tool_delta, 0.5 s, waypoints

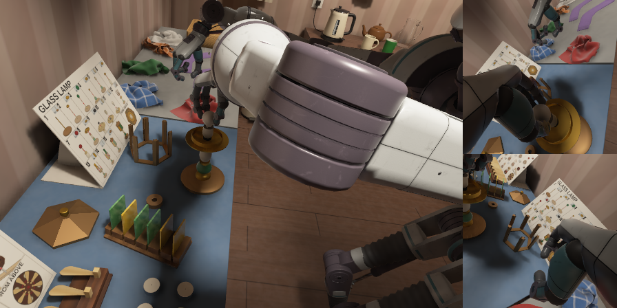R -97 514 1086, 4 100 -4, -75 0 -66, 16, tips 24 33 134, 25 83 136, 9 54 93. L 2 472 778, 3 100 -3, 68 -4 -74, 33, tips 23 -30 153, 34 -84 154, 9 -84 154. Base. Camera 1481, 8 61 79, 99 -14 0

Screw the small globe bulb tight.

R500500500500500500501t500500500i500500500m500500500 L498499500500499577485t500471491i498514496m499513495 B500500500
